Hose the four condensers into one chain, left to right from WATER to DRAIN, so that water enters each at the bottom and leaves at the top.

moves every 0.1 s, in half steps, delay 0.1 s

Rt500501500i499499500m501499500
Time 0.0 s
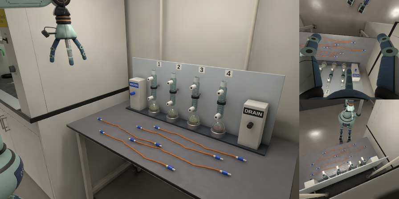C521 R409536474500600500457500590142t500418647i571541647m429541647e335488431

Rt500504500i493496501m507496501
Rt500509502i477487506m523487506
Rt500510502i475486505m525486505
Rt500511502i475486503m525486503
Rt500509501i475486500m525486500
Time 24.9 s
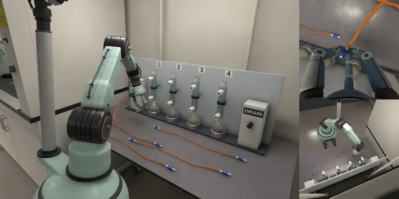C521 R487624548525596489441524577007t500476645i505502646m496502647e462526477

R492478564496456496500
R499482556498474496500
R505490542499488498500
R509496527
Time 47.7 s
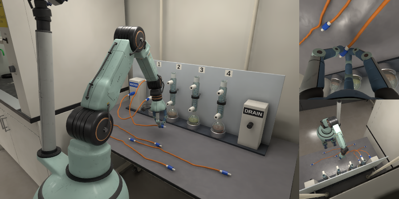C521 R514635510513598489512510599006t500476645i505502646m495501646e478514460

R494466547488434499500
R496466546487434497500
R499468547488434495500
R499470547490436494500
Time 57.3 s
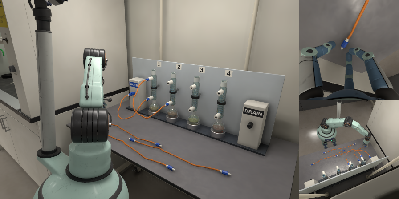C521 R410645561494600505436500423025t500454646i507503647m493504647e434539486

R502542504t500505500i497499499m504498499
R501536502t500505500
R501528502t500504500m503499499
R500520500t500504500
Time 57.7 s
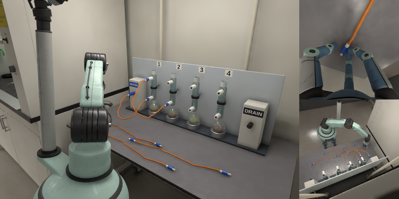C521 R410653562493600506436500423020t500460646i507502648m493503648e434544488

Rt500504500
R500502500t500504500
Rt500505500
Rt500504500
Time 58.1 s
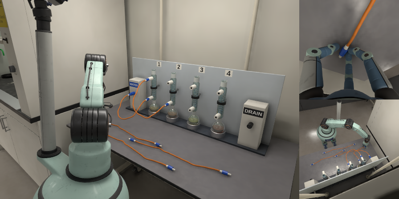C521 R410654562493600506436500423017t500465646i506502648m493502648e434545488

Rt500505500
Rt500505500
Rt500505500
Rt500505500
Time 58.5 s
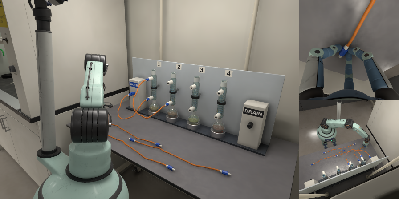C521 R410654562493600506436500423013t500471646i506502648m493502648e434545488

Rt500501500
Rt500514495i480490486m520489486
Rt500527486i466481468m535481468
Rt500536478i458477451m542477451
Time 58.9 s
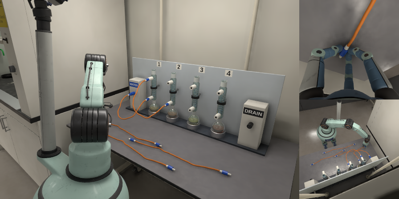C521 R410655562493600506436500423008t500474646i505501647m495501647e434545488

R500498500i459478452
R501488497i459478452
R502476495
R507458483
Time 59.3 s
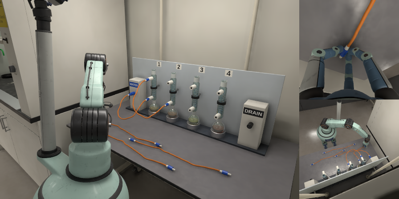C521 R410652562493600506436500423007t500476645i505501646m495501646e434542487

R514442469500502500500
R524426454500508500500
R534422443500516500500
R543422438500526500500
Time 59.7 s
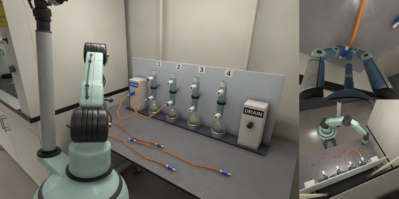C521 R415637553493599507431501427007t500476645i505501646m496501646e439526479

R552424438497532499500
R558428442497536499500
R562432445498540501500
R568436448498542501500
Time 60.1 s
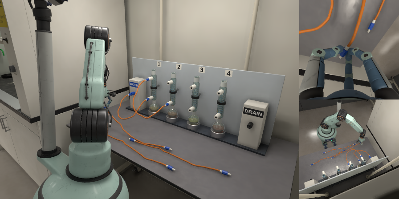C521 R427622540495599509415500448007t500476645i505501646m496501646e446510464

R574438452497542499500
R580442458497542499500
R586442462498542501500
R589446467498540501500
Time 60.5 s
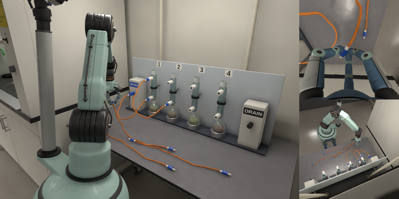C521 R444609530497599510403499477007t500476645i505501646m495501646e453501450

R591450473499540498500
R595452480499542498500
R598456485497542499500
R600458491497542499500
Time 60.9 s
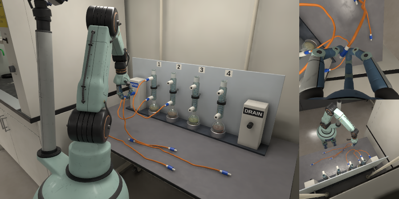C521 R465598525500600509400499508007t500476645i505501646m495501646e459497442

R599462498499540498500
R600466504499540498500
R602468508500540500500
R603472514500540500500
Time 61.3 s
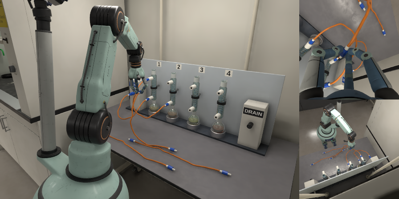C521 R487590526503600508408499538007t500476645i505501646m495501646e464497442

R602474521499540498500
R596480528499534498500
R590482533501528497500
R574488532501518497500
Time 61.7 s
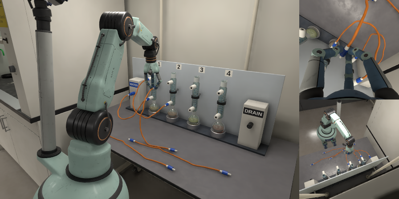C521 R508585531505600507421500561007t500476645i505501646m496501646e471503449

R553494530
R537496524500502500500
R521498519
R509500509
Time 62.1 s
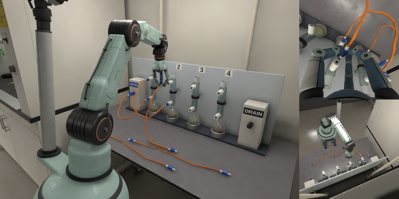C521 R517584537505600507423500564007t500476645i505501646m496501646e476509455

R504500503
hold
R500500500502500499500
hold
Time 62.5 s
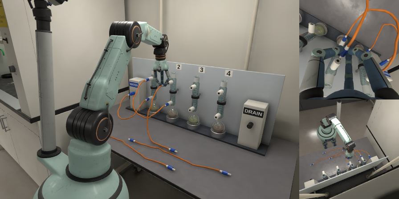C521 R517584537506600507423500564007t500476645i505501646m496501646e476509455

hold
hold
hold
hold
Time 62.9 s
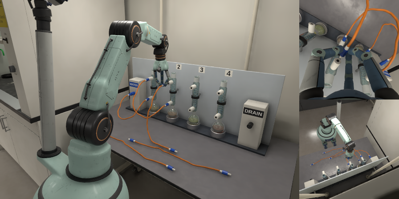C521 R517584537506600508423500564007t500476645i505501646m496501646e476509455

R505500506498500501500
R511500513
R515502517
R515502517
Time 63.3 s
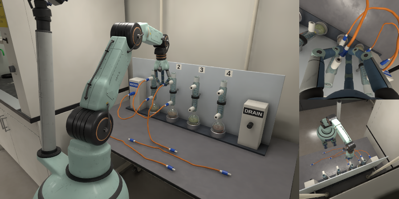C521 R519584539505600507423500564007t500476645i505501646m496501646e477511458

R512500514
R508500512
R505500506
hold
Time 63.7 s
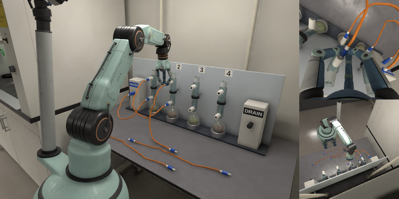C521 R521584541505600507423500564007t500476645i505501646m496501646e479514460

hold
R505500506
R508500512
R511502517
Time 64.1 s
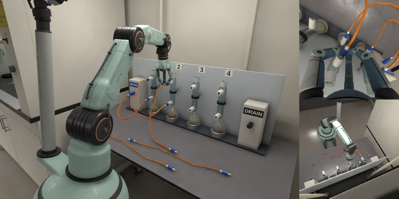C521 R522584542505600507423500564007t500476645i505501646m496501646e479515461

R512502519
R512502521
R513502522
hold
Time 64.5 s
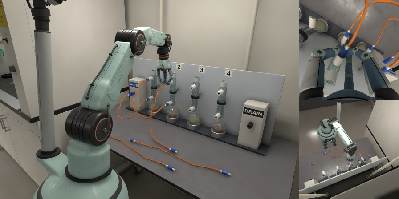C521 R523584544505600506423500564007t500475645i506501647m497501646e481518463

hold
R505502511
R503500505
R500500500
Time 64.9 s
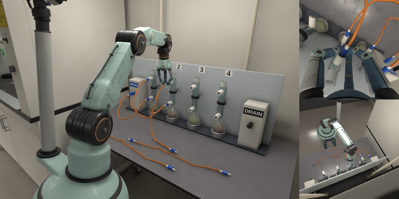C521 R523584543505600506423500564007t500475645i505501647m496501646e480517463

R498500496
R498500496
hold
hold
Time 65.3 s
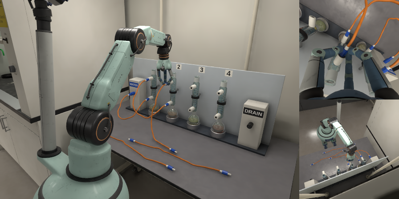C521 R523584543505600507423500564007t500475645i505501646m496501646e480515462

Rt500497499i485493489m514494489
Rt500485500i504504500m496504500
Rt500482499m496504500
Rt500485499
Rt500500501
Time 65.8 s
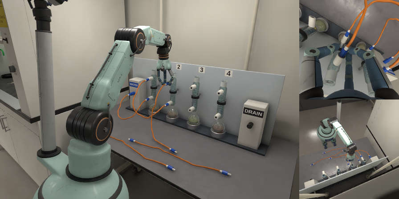C521 R523584543505600507423500564024t500459644i508504646m492504646e480515461

R498500501t500507502
Rt500509502
hold
hold
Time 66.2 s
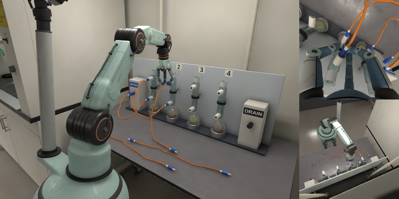C521 R522584543505600507423500564020t500466646i509505647m492505647e480515461

hold
Rt500499500
hold
R499498498
R496492496
R490484489
R482474473
